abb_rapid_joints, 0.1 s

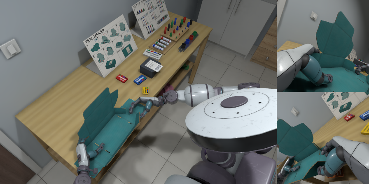R joints 20 60 -26 113 116 -15 14, 571 -201 812, 5 95 -30, 99 -10 -13, 51, tips 21 22 153, 30 92 154, 8 96 155. L joints 24 22 -8 104 89 -40 -12, 645 86 801, 12 -89 -44, -92 7 -37, 69, tips 36 -16 153, 30 -107 154, 6 -105 154. Torso joints 453. Base. Camera 155 358 1920, 36 -50 -79, -80 -61 2
T_ROB_R: MoveAbsJ [20.2,59.9,-25.7,112.7,116.5,-14.9,14.0], vmax, fine, tool0;
T_ROB_R: g_MoveTo 51.0;
T_ROB_R: Set_thumb [21.0,22.3,153.3];
T_ROB_R: Set_index [29.8,91.6,154.4];
T_ROB_R: Set_middle [7.5,95.9,154.8];
T_ROB_L: MoveAbsJ [23.8,21.6,-7.9,104.3,88.7,-39.8,-11.9], vmax, fine, tool0;
T_ROB_L: g_MoveTo 69.4;
T_ROB_L: Set_thumb [36.3,-16.0,153.0];
T_ROB_L: Set_index [30.0,-106.5,154.1];
T_ROB_L: Set_middle [5.8,-105.1,154.5];
Set_torso [452.8];
Set_base [0.0,0.0,0.0];

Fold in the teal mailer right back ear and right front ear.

T_ROB_R: MoveAbsJ [18.5,60.3,-25.1,113.4,116.7,-14.8,13.9], vmax, fine, tool0;
T_ROB_R: g_MoveTo 60.6;
T_ROB_R: Set_thumb [21.0,16.3,153.3];
T_ROB_R: Set_index [29.8,99.6,154.4];
T_ROB_R: Set_middle [5.5,99.9,154.8];
T_ROB_L: MoveAbsJ [24.0,20.6,-8.0,102.3,90.8,-40.6,-15.1], vmax, fine, tool0;
T_ROB_L: g_MoveTo 75.4;
T_ROB_L: Set_thumb [21.2,-9.2,153.2];
T_ROB_L: Set_index [30.2,-103.5,154.4];
T_ROB_L: Set_middle [5.8,-104.6,154.6];
Set_torso [451.8];
Set_base [0.0,0.1,0.0];
